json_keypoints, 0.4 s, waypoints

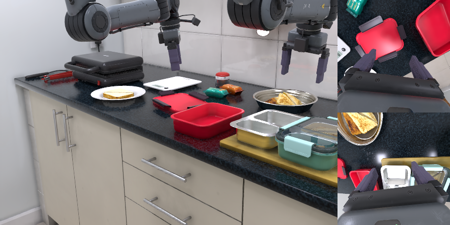R 579 -121 1035, 10 13 -99, 13 -99 -11, 94. L 470 295 1028, 10 -8 -99, -72 -69 -2, 94. Base. Camera -442 -702 1284, 63 72 -31, 75 -66 -3
{"right": {"points": [567.1, -136.6, 1153.1, 571.9, -65.2, 1041.2, 586.5, -177.6, 1028.2]}, "left": {"points": [457.7, 304.9, 1147.0, 428.5, 255.7, 1027.2, 511.1, 334.2, 1028.9]}, "base": [0.0, 0.0, 0.000]}

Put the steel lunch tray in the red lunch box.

{"right": {"points": [554.2, -138.1, 1148.4, 559.1, -77.1, 1036.0, 579.2, -163.2, 1025.4]}}
